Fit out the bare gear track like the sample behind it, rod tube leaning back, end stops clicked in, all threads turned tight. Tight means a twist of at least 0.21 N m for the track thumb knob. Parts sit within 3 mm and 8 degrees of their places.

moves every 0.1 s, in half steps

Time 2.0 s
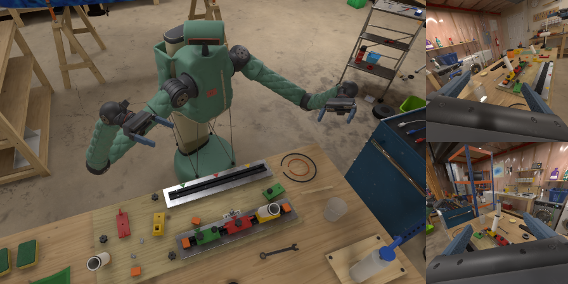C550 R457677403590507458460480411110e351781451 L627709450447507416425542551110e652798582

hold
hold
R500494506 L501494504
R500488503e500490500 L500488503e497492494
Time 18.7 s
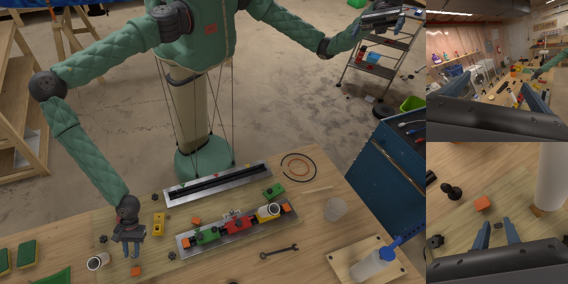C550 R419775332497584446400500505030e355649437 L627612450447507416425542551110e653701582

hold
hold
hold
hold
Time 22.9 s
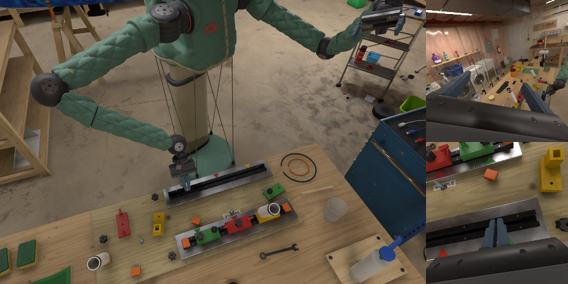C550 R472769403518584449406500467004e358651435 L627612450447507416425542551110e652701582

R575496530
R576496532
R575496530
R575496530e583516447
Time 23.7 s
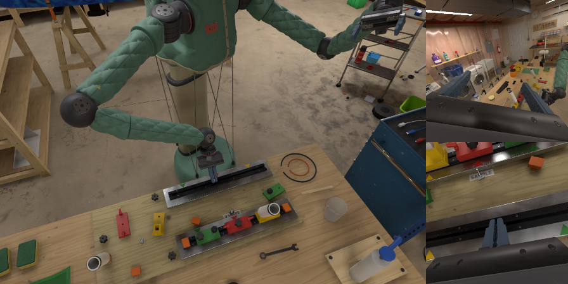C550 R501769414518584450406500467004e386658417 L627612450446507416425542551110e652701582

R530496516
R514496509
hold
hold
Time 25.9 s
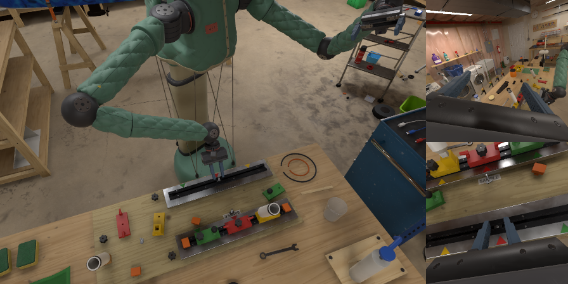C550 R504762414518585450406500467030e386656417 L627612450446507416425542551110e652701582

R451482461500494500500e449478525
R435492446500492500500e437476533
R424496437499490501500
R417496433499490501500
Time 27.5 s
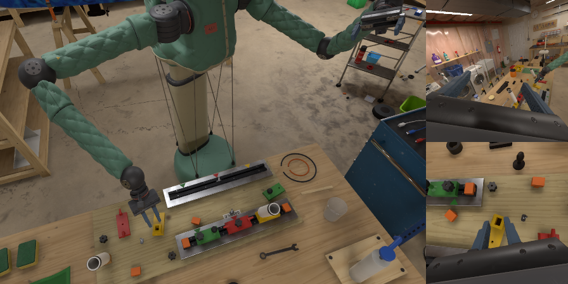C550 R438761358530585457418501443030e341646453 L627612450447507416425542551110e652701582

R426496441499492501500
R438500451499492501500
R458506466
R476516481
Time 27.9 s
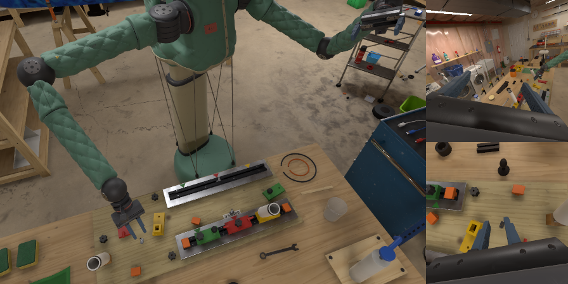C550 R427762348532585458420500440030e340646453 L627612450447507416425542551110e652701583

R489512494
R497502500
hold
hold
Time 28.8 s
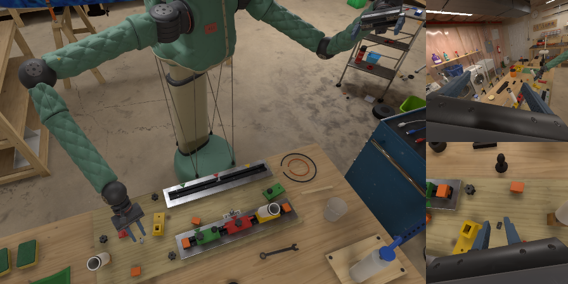C550 R426768347531585457420500441030e342646450 L627612450447507416425542551110e652701583

R501536504
R500528503
R499522504
R501512504
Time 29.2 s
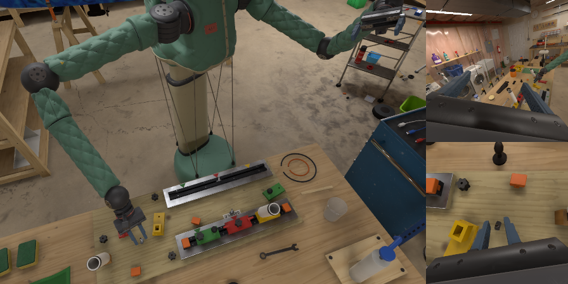C550 R426775347531585457419500441030e345647447 L627612450446507416425542551110e652701583

hold
hold
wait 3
R500494503
hold
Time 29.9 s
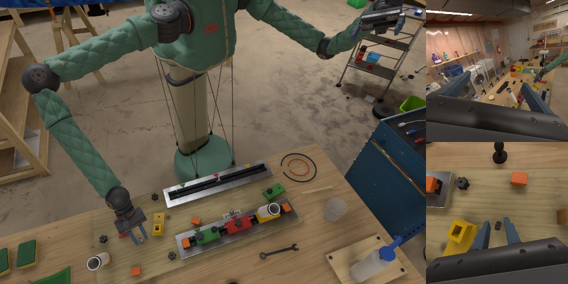C550 R426776347531585457419500441030e346647447 L627612450447507416425542551110e652701583

R501494504
hold
hold
R500496503500500500470
hold
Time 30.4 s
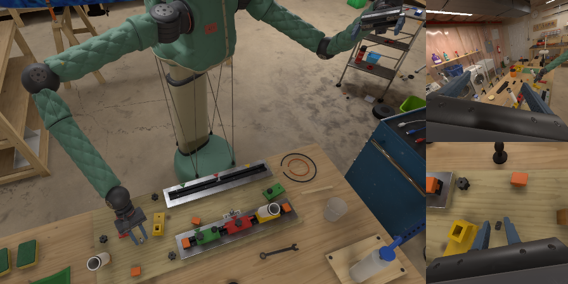C550 R426775347531585457419500441022e346647447 L627612450447507416425542551110e652701583

hold
hold
hold
hold
R503478511500506500500
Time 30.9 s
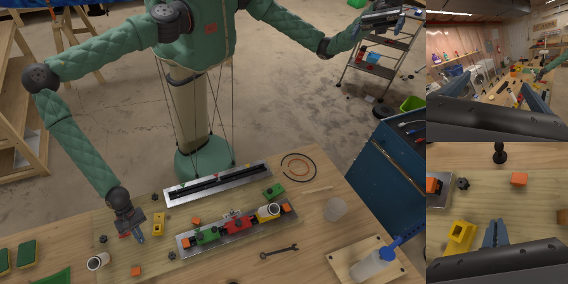C550 R426775347531585457419500441004e346647447 L627612450447507416425542551110e652701583

R507462521500514500500
R514458534500524500500
R517470543500532500500
R518478547500536500500
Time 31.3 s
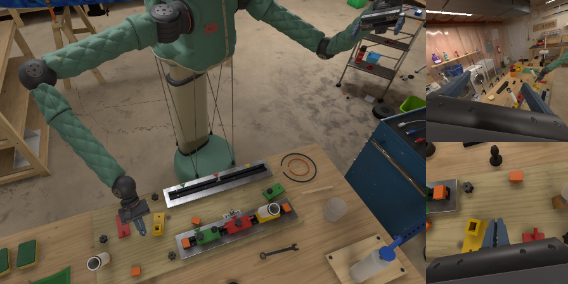C550 R428769353524585453411500454004e342646451 L627612450447507416425542551110e652701583

R518486547500538500500
R518492547500538500500
R519496548500540500500
R518496547500538500500
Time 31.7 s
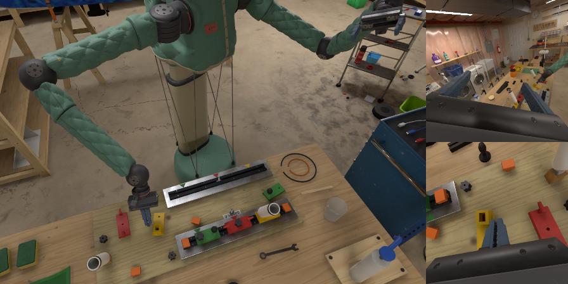C550 R432768363509585448401500483004e342646451 L627612450447507416425542551110e652701582

R518496550500538500500
R516496551500538500500
R518496550499538501500
R517496548499538501500
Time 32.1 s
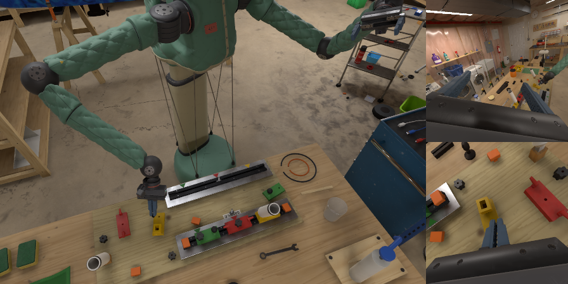C550 R436767373494585447401500511004e345647448 L627612450447507416425542551110e652701582

R518496550500538500500
R518496550500536500500
R518496550500536500500
R518498553500538500500
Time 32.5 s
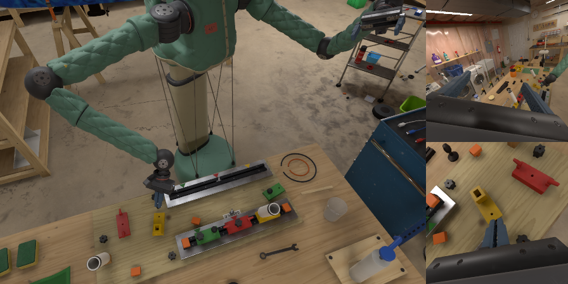C550 R440767383481585450407500536004e350648443 L627612450447507416425542551110e652701582

R516498551500538500500
R517496548500534500500
R515496544500532500500e541504462
R512496538500526500500e539502465
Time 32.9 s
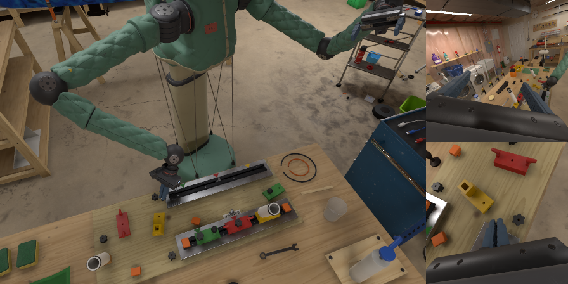C550 R443767392470585456418501558004e355650437 L627612450447507416425542551110e652701582

R508496528500520500500
R504498516
R503496509500504500500
hold
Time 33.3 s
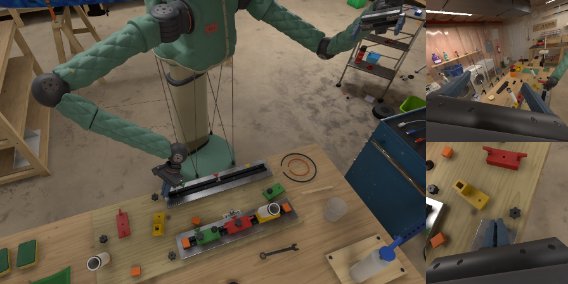C550 R444767394467585459422500563004e358650435 L627612450446507416425542551110e652701582

hold
R506504506
R513510507
R520508509
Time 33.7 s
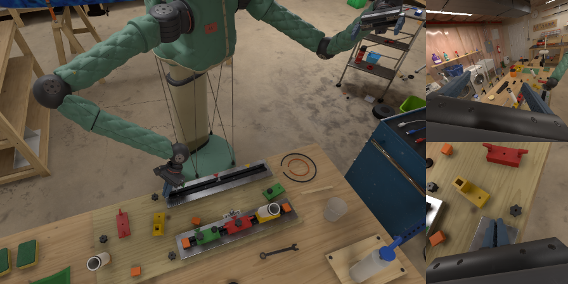C550 R445769395467585458422500563004e360650433 L627612450447507416425542551110e652701583

R524502510
R523500512
R520500512
R523500512
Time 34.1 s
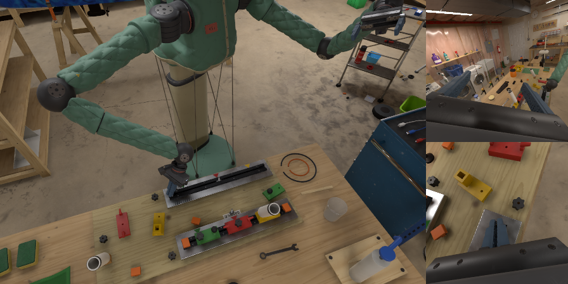C550 R450770397467585458422500563004e364651430 L627612450446507416425542551110e652701582

R523498512
R523498512
R523498512
R517498509
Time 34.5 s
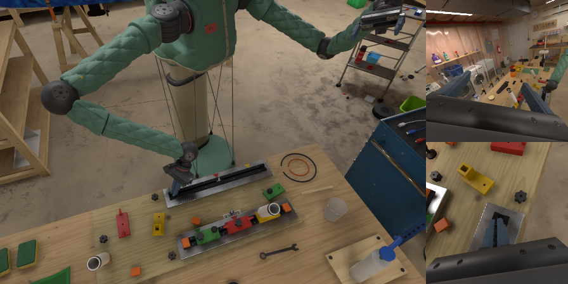C550 R454770398467585458422501563004e368652428 L627612450447507416425542551110e652701582

hold
hold
hold
R514498509e528500480
R531496514e544500471
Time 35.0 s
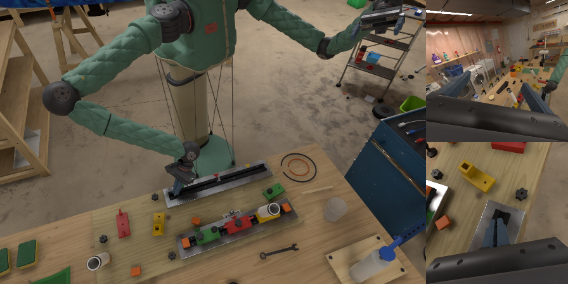C550 R457770399467585458422501563004e369652426 L626612450447507416425542551110e652701582

R542496517
R541496516
R531496514
R523496512
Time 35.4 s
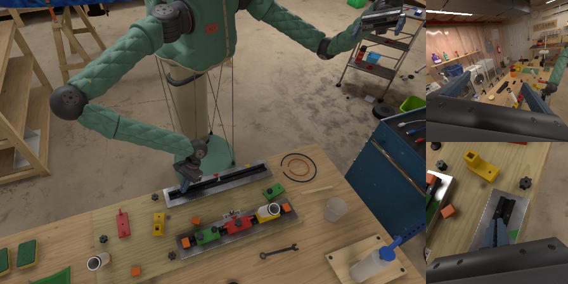C550 R464770402467585458422500563004e377652422 L627612450446507416425542551110e652701582

R510496507
hold
hold
hold
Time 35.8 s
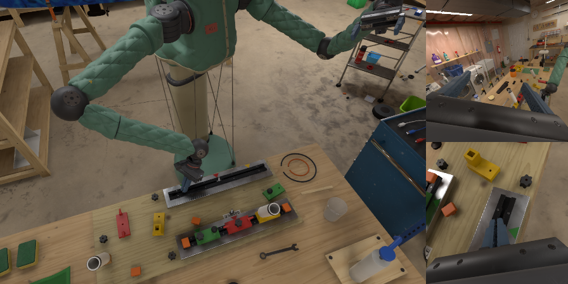C550 R465770402467585459422500563004e378653421 L626612450447507416425542551110e652701582

R500498503500500500518
hold
hold
R500496503
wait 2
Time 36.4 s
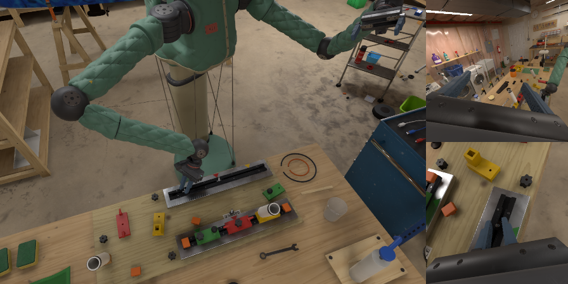C550 R465770402467585459422500563022e378653421 L627612450447507416425542551110e652701582

R506472500500496500508
R516452496500490500500
R531450489500482500500
R544464482500472500500
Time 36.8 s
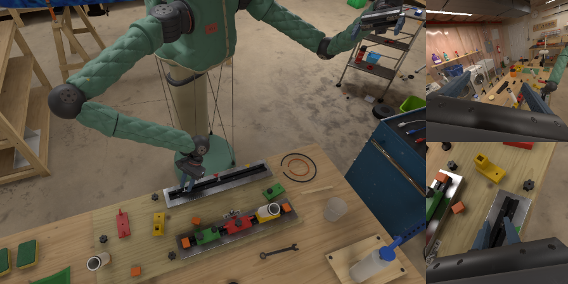C550 R468763400470585457418500557030e376651422 L627612450447507416425542551110e652701582

R557478475500466500500e536492479
R562490472500462500500
R565496472500460500500
R562496475500462500500
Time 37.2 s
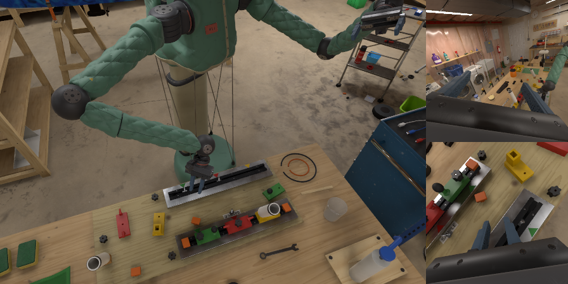C550 R481761395482585451406500534030e381650419 L627612450446507416425542551110e653701582

R562496475500462500500
R562496475499462499500e541496479
R562496475499462499500e541492479
R565496475500460500500e544494479
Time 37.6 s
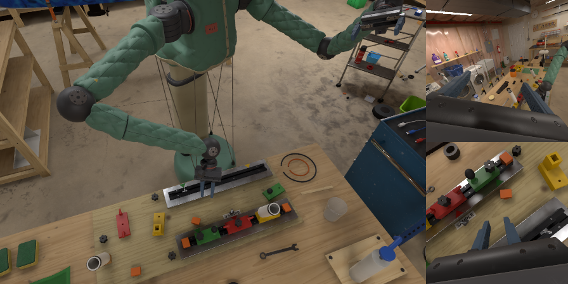C550 R494761389496585448400500508030e387649416 L627612450447507416425542551110e652700582

R564496477500460500500e543496481
R564496477499462499500
R564496477499462499500
R562496478500462500500
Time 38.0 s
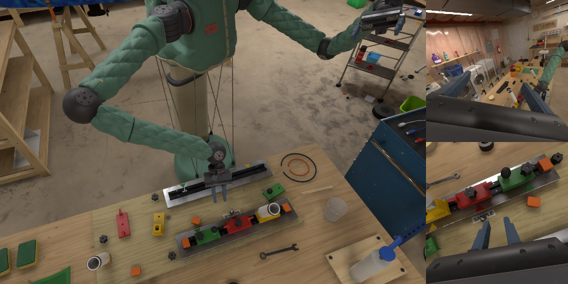C550 R507761383511585448402500480030e393648413 L627612450447507416425542551110e653701582

R557498481500464500500
R551500484500468500500e528516489
R538508488500476500500
R524514493500484500500
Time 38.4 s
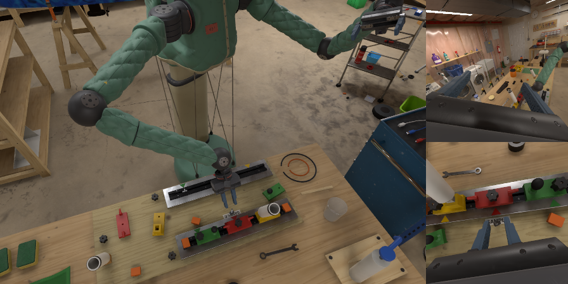C550 R518762379521585452409500459030e397650412 L627612450447507416425542551110e653701582

R513510499499492499500
hold
hold
hold
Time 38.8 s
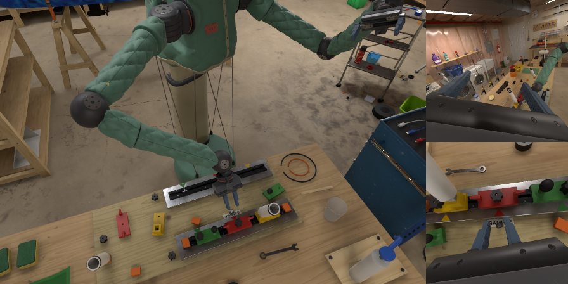C550 R519764378524585453410500455030e398650411 L627612450447507416425542551110e653701582

R500496503
R500500503
R500516503
R501534504500502500500
R501542504
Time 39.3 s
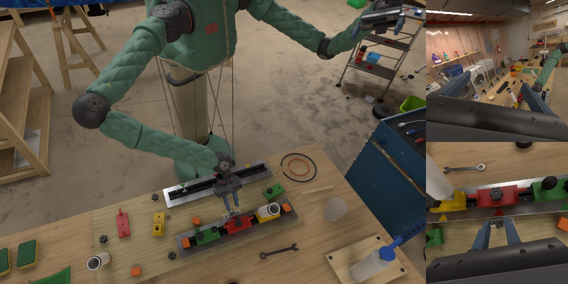C550 R519767379523585453410500456030e399652411 L627612450447507416425542551110e653701582

R500538503e537518489
R499528501
R499522504
R499512504
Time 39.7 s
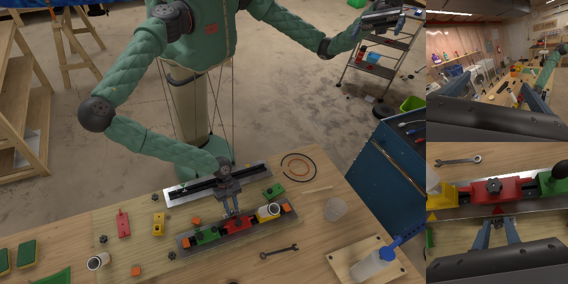C550 R519775379523585453410500456030e402655410 L627612450446507416425542551110e653701582

hold
hold
hold
R500496503500500500470
hold
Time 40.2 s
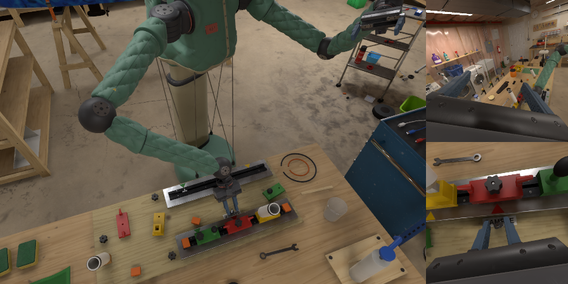C550 R519775379523585453410500456027e403655410 L627612450447507416425542551110e653701582

hold
hold
hold
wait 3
R500472503
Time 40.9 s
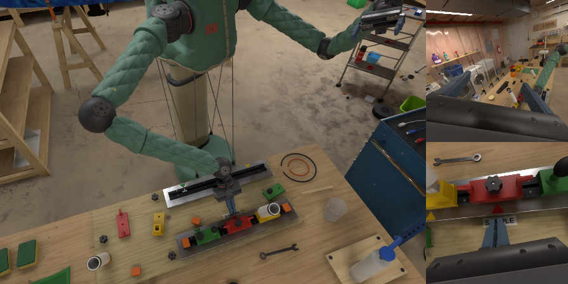C550 R519775379523585453410500456004e403655410 L627612450446507416425542551110e653701582

R500450503
R503442509e503476497
R511452520500502500500e511484494
R527468536500504500500e534500489
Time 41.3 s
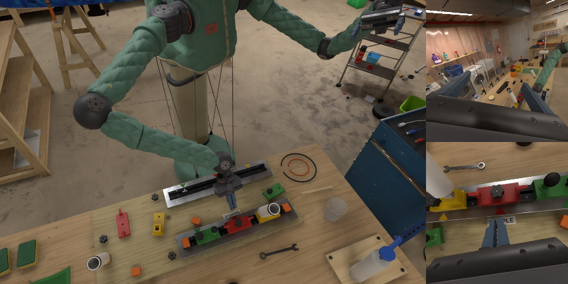C550 R520766380523585453410500457004e400651411 L626612450447507416425542551110e653701583

R542486554500508500500e555508482
R556496568500510500500e577518478
R564496580500512500500e586518477
R567498586500512500500e596524478
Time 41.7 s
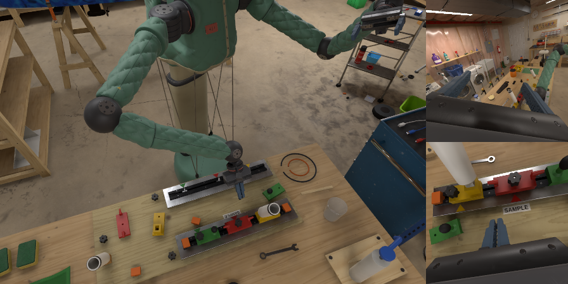C550 R531765393520585451407501463004e411653407 L627612450447507416425542551110e652701582

R566496587500512500500e599526481
R566498590500512500500e605528484
R566494587500512500500e605524487
R566496584500512500500e609526491
